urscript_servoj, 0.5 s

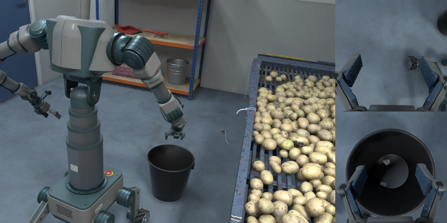R joints 36 18 -45 43 -123 25 -30, 585 -203 412, 50 29 -82, 50 -87 0, 84. L joints -40 58 -2 100 -118 12 2, 272 456 506, 55 -18 -82, -3 -98 20, 96. Torso joints 239. Base. Camera -921 -782 1363, 83 35 -43, 42 -90 7
servoj([0.6222, 0.3169, -0.7797, 0.7559, -2.1420, 0.4384, -0.5151]) # right
rq_move(33) # right
servoj([-0.6921, 1.0069, -0.0320, 1.7499, -2.0652, 0.2040, 0.0377]) # left
rq_move(0) # left
set_torso([0.239])
set_base([0.000, 0.000, 0.0000])

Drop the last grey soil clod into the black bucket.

servoj([0.5203, 0.5857, -0.6814, 1.2628, -2.3379, 0.6559, -0.1405]) # right
rq_move(0) # right
servoj([-0.6915, 1.0071, -0.0330, 1.7492, -2.0647, 0.2039, 0.0373]) # left
set_base([0.000, 0.000, 0.0006])
